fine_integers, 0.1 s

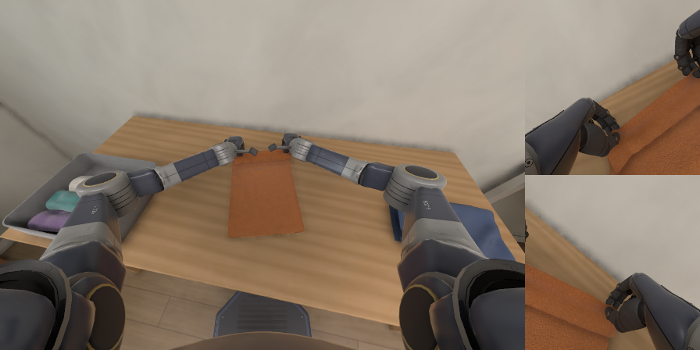R 711 -105 850, 30 9 -95, 95 1 30, 1, tips 16 42 122, 21 59 125, 5 58 124, -13 55 122, -28 57 109. L 691 97 849, 29 -10 -95, -95 2 -30, 0, tips 16 -42 123, 21 -57 126, 4 -57 125, -13 -51 122, -28 -53 109. Base. Head 0 52. Camera 110 0 1425, 62 0 -79, 0 -100 0
71136,-10545,84956,20666,21215,4191,95,1612,4228,12208,2080,5868,12530,450,5778,12440,-1267,5455,12182,-2757,5652,10941,69129,9676,84897,-20566,21372,-4189,26,1553,-4164,12280,2127,-5725,12588,431,-5656,12482,-1271,-5148,12157,-2777,-5333,10950,0,0,0,-16,9021

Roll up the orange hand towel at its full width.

70718,-10529,85243,20056,20494,5309,0,1712,5228,11808,2079,4968,12230,457,5506,12327,-1267,5355,12182,-2757,5552,10941,68808,9671,85184,-19958,20648,-5307,0,1718,-5433,11779,2042,-4620,12179,448,-5265,12286,-1270,-5154,12156,-2757,-5380,10947,13,-6,0,5,9022
